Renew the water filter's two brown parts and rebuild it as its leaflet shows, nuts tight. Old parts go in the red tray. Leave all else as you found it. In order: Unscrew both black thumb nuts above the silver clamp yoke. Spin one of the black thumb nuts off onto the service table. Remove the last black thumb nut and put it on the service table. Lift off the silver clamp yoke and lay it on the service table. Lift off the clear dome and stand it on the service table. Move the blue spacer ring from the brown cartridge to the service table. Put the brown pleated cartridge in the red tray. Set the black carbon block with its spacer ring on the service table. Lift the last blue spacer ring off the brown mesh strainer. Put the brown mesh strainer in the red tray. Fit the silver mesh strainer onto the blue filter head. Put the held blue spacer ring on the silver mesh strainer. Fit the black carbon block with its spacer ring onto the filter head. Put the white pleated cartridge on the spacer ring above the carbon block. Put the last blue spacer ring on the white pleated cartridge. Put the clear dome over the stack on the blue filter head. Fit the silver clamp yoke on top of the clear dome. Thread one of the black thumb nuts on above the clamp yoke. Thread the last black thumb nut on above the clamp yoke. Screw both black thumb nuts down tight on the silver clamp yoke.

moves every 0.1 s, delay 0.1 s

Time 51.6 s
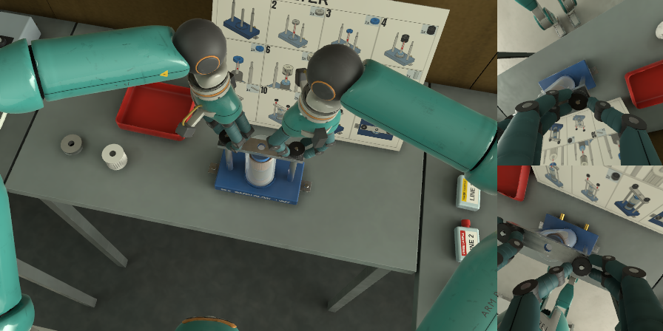C567 R523685334488599503597511522021t500481645i512520646m488519646e590634288 L493685341512599497419511557019t500517644i512481647m488481647e420615312

L498499501494448501500t500501500i500500499m500499500e506485490
Ri500483494 L499499501496467500500t500502500i500499499m500498499
Rt500518492m500486495 L499499501499487500500t500504500i500498499m500498499
Lt500504500i500498499m500497499
Li500498500m500497500
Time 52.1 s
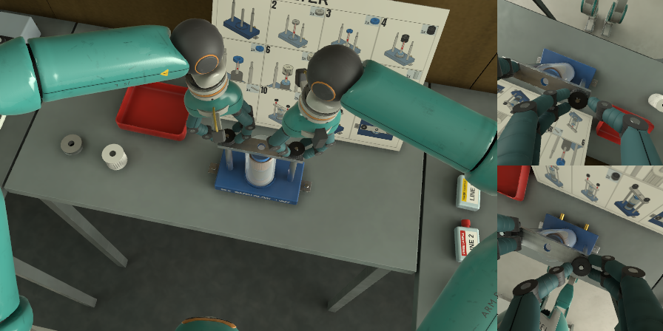C567 R524685334488599503597511522020t500481645i512519646m488518646e590634288 L493685341512599497401511490025t500520644i512477647m488479647e422610309

R499500500500496500500 L500500500500504500500
R499500500503477500500 L501500500502522499500
R500500500505456499500e501504501 L501501500504541499500
R500500499506446499500t500520491i500481493m500484494 L500501500505550499500t500501500m500498500
R500499499507444499500i500482493 L500500501506552499500t500502501m500499500
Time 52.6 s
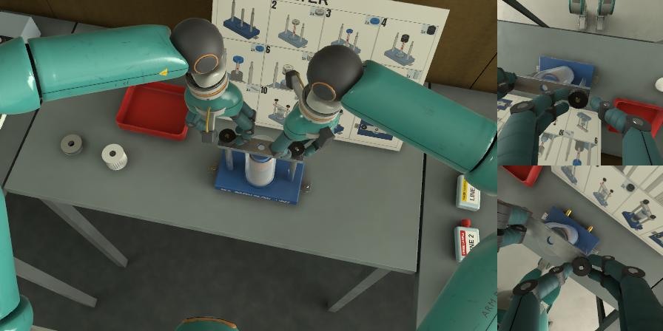C567 R524685334488599503585509552020t500481644i512519646m488518646e590635288 L493685341512599497403512521031t500523644i512475647m488476647e421612311

R500499500507444499500t500519491 L500501501506552499500t500502501
R500499500507443499500t500521490i500480492m500482493e500507503 L500500500506552499500t500502501
R499499500507444499500t500524488i500477490m500480492 L500500500506552499500
R499499500507444499500t500525487i500475489m500478491 L500500500506552499500t500501500
R499499500507443499500e500505502 L501500500506553499500e499509505
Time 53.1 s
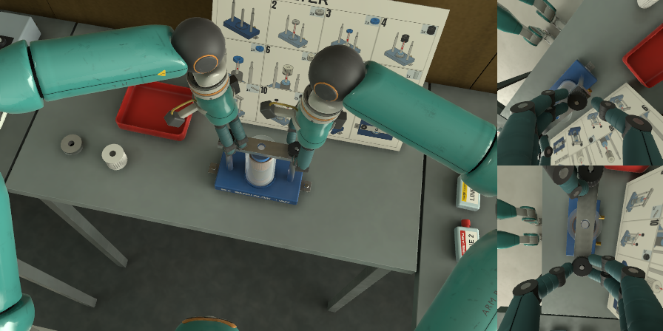C567 R524685334488599502499497600019t500483644i512520646m488518646e591639289 L493685341511599497462507592034t500525646i512475647m488475647e418619315

R499499500507443499500m500477490 L501500499505552498500
R498499500507443499500t500525488i500474488m500476490 L500500499505552499500
R498499500507444499500i500473488 L500501500506552499500
R497499500507444499500e499504502 L500501499506553498500
R497499499507443499500 L500500498506552498500e498507503
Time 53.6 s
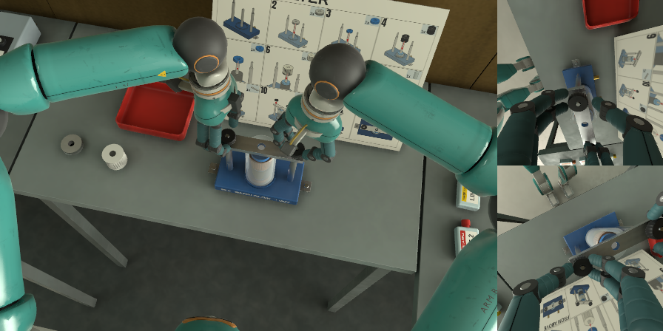C567 R525685335489599502414489549019t500483643i512520647m488519647e591643290 L494685342511599497554496584034t500526645i512475647m488475647e417625318

R497499499507443500500 L500499499506552499500
R498499499507443500500t500523489i500474488 L500499499506552499500
R498499498507444500500 L500501498506552499500
R498499498507443499500t500522490i500475489m500478490 L500500498506553498500
R498499498506443499500e499505502 L500500498506553498500e499507503
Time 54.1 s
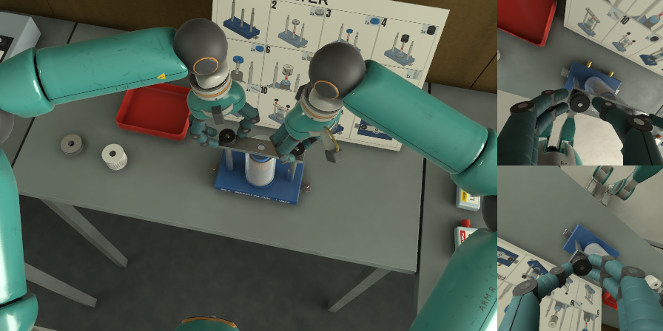C567 R524685335488599503414492450019t500483643i512519646m488518647e591646292 L494685341511599498599489503034t500526645i512475647m488475647e416630320

R499499498506443499500 L500500498506552499500
R499499498506444499500t500524489i500477490m500480490 L500499499506552499500
R499499498507444499500e500505501 L499500499506552499500
R500499499507444499500t500524489i500479491m500481491 L499500499506552498500
R500499499507444499500t500518492i500484494m500486494 L499500499506552498500
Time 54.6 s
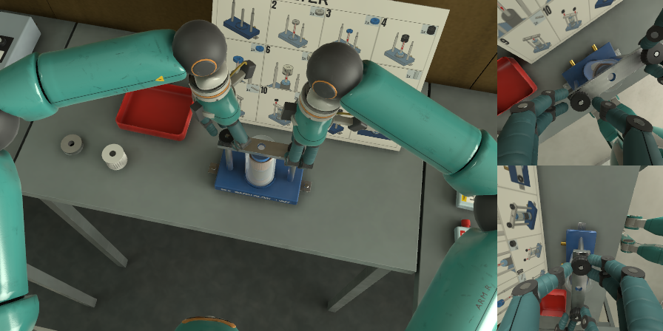C567 R524685335488599503500503400019t500481644i512518646m488517646e590649293 L494685341512599498558491419034t500526645i512475647m488475647e416635321

R500500499506444498500t500507498i500494499m500495499 L500500499506553499500e499506501
R500499499507448500500t500500499i500501500m500501500 L500500500506552499500t500496500i500505500m500504500
R500497500507466507500t500499500i500502500m500502500 L500500500506552499500t500495500m500505500
R501496500504491513500t500498500i500503500m500503500 L499502500505549499500t500495500i500506500m500505500
R502496500498521511500t500497500i500503500m500503500 L500500500503531499500t500495500i500505500m500505500
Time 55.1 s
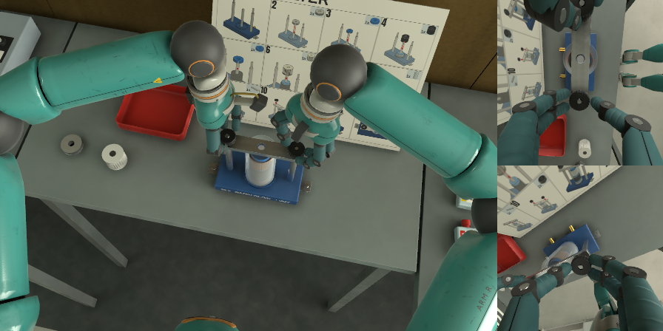C567 R523684335484599504578515439024t500479645i512521646m488519647e591653292 L493685341512599498467502406028t500523645i512478647m488478647e415639323

R501498500491543506500t500498500 L500500500501508500500t500497499i500503499m500503499
R500499500487552504500i500501500m500502500e503493497 L500500500498479501500t500486495i500511496m500510497
R500500500486554503500t500499500i500501500m500504499 L500500500495456501500t500477489i500518492m500517493e501490498
R501500500485555503500t500498500 L500499500494445501500t500477489i500518493m500518493
R501500500486555503500t500498501m500502500e502493497 L500499501494444502500t500477489i500518493
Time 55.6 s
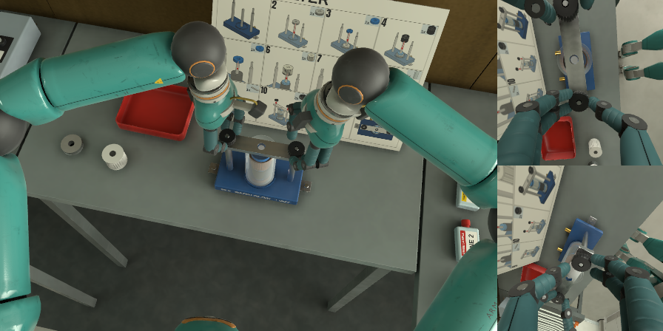C567 R524683335475597506517511402029t500477645i512524646m488523647e595652289 L493685341512599497471501404020t500519645i512482646m488482646e416639323

R501500500486555503500 L500499501493444502500t500475488i500519493m500518493
R500500500486554503500i500501500 L500499501493444501500i500520493m500519493
R500501500485555503500t500499500e502493497 L500499501494443501500i500519493
R500500500486555503500 L500499501494444501500
R500500499486555503500 L500499501493443501500t500475488i500517494m500516494e501489496
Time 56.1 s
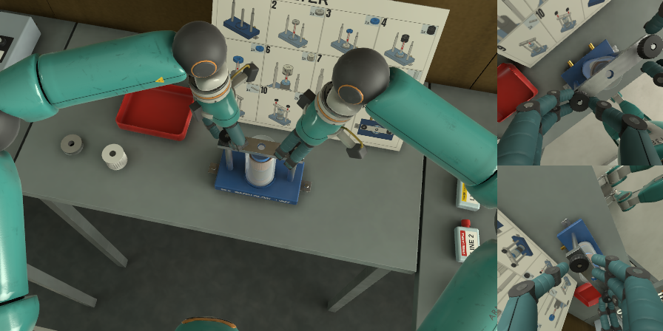C567 R524683335475597506426485434033t500475646i512525646m488525647e596649288 L494685341512599498567491427020t500520645i512483646m488483646e416634321

R500500499486554503500 L500499502493444501500
R500499500486555504500 L500499502493444501500t500476489i500515495m500515495
R500502499485555504500 L499499502494444501500
R500500500486555503500e501492497 L499499502494443501500e501488495
R500500500486554502500 L499499502494443501500t500477489i500514495m500514494
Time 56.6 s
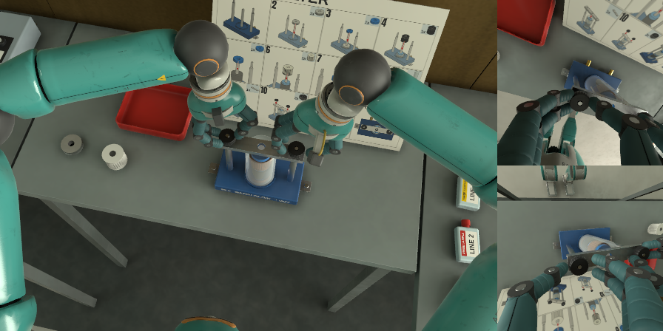C567 R524683334475597506409474532034t500474645i512525646m488525647e596646286 L494685341511599498597490521020t500520645i512483645m488483646e417629320

R499500499486554502500 L499499502494443500500t500478490
R499500500486555501500e498490499 L498499502494443500500i500513496
R499502500486555499500 L498499502494444501500t500479491
R498501500487555499500 L498499502494444501500e503487494
R498501500488555499500 L498499502494444501500
